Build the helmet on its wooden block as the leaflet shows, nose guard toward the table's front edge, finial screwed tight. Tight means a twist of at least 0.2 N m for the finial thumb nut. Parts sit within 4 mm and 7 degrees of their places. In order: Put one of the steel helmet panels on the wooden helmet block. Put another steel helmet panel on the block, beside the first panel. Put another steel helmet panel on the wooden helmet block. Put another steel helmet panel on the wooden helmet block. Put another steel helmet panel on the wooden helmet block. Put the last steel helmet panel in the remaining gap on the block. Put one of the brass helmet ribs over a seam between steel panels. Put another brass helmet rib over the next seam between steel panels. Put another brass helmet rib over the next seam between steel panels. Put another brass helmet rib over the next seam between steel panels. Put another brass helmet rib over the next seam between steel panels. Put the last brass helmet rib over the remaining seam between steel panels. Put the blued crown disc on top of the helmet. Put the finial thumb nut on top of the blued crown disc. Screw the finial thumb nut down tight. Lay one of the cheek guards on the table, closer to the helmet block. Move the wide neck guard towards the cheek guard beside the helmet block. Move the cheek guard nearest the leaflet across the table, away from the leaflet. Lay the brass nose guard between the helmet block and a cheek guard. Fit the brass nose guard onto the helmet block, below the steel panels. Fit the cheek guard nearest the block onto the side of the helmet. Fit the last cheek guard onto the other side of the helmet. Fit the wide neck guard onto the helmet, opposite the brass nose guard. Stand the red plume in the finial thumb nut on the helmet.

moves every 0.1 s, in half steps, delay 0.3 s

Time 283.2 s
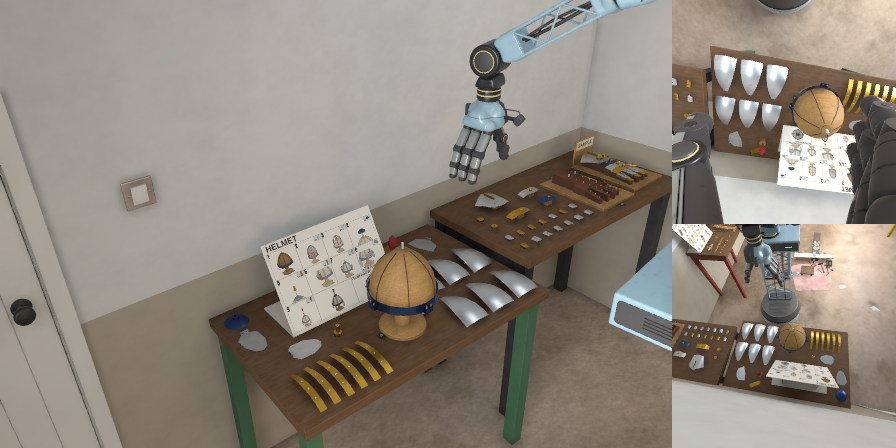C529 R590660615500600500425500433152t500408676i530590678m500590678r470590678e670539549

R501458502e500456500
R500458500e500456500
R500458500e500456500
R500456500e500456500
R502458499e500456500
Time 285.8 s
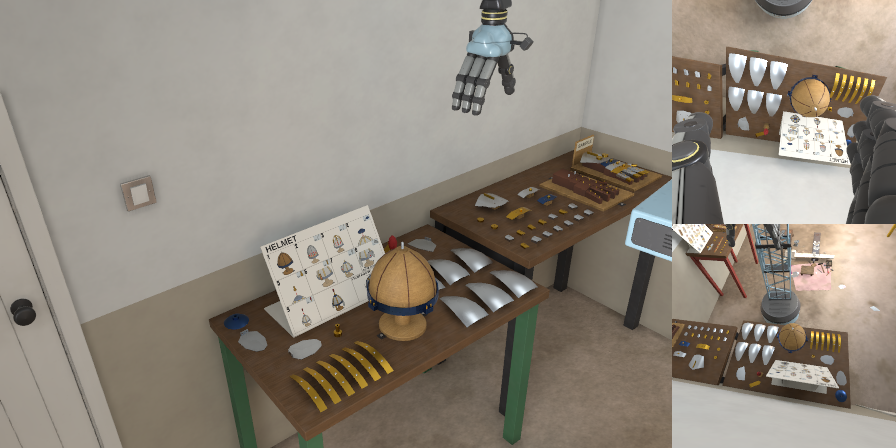C529 R590615615500600500425500433152t500408676i530590678m500590678r470590678e670492550

R498498499 B500500535
B500500543
B500500550
R499500498 B500500557
B500500564
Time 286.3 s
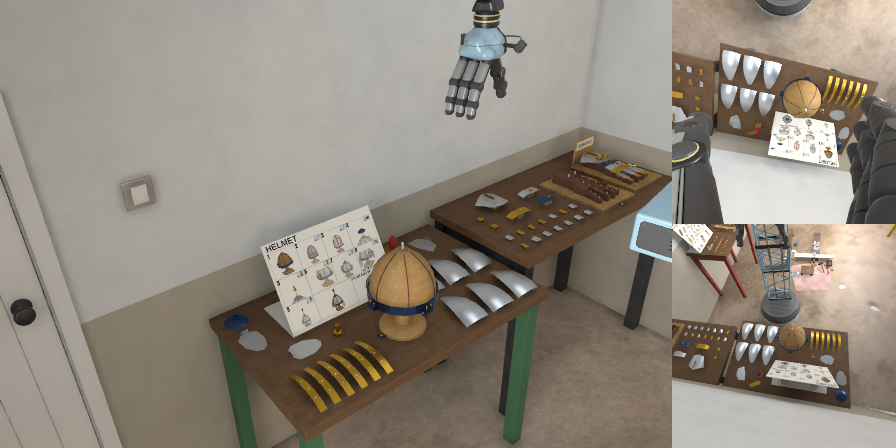C529 R583615607500600500430500429152t500408676i530590678m500590678r470590678e666492547

B500500570
B500500574
R499500498 B500500577
B500500580
B500500582
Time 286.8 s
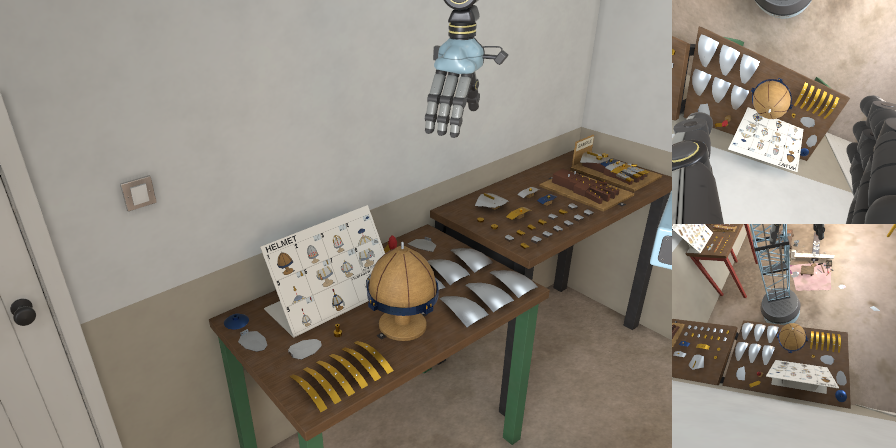C529 R563615580500600500446500416152t500408676i530590678m500590678r470590678e658492539

R502498499 B500500583
B500500582
B500500580
B500500578
B500500574
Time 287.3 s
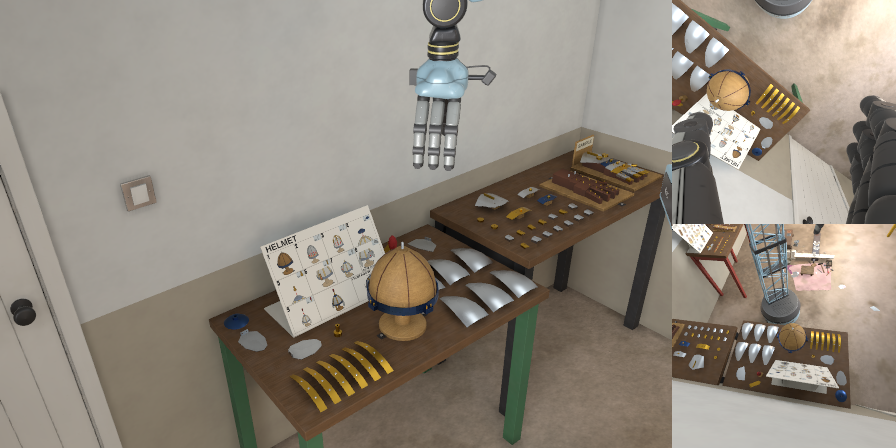C529 R547615537500600500472500404152t500408676i530590678m500590678r470590678e649492524

B500500570
B500500564
B500500558
B500500551
R499500502 B500500543
